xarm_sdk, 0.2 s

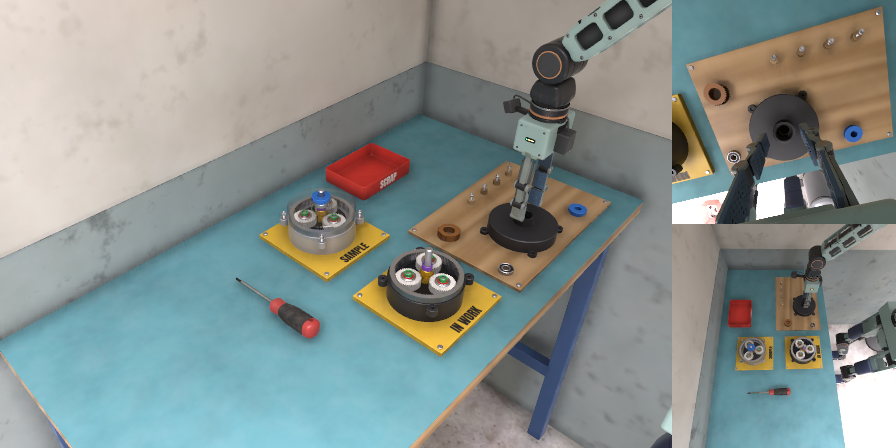R 467 -187 940, 0 0 -100, 1 -100 0, 54. Base. Camera 83 720 1583, 56 -57 -60, -72 -70 -1
arm.set_servo_cartesian([466.5, -187.5, 939.6, 179.9, -0.1, 0.4])
arm.set_gripper_position(332)
base.move(0.0, 0.0, 0.0)

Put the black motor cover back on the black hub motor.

arm.set_servo_cartesian([466.5, -188.9, 926.6, 179.9, -0.1, 0.6])
